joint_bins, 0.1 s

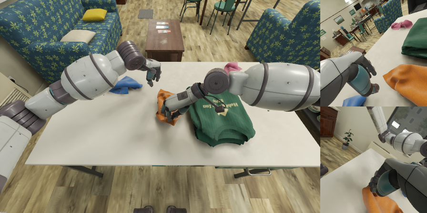R joints 98 57 -94 125 101 -40 -40, 490 -50 908, -2 17 -99, -8 98 17, 0, tips 19 51 153, 31 62 155, 6 61 153. L joints 77 37 -60 108 44 -71 33, 727 36 912, 1 -1 -100, -88 48 -1, 30, tips 21 -33 153, 30 -83 155, 5 -83 154. Torso joints 472. Base. Head 0 55. Camera 192 0 1422, 57 0 -82, 0 -100 0

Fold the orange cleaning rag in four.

128 128 128 128 128 128 128 0 128 128 128 128 128 128 128 128 128 126 124 126 126 124 129 130 64 128 128 128 128 128 128 128 128 128 128 128 128 128 128 128
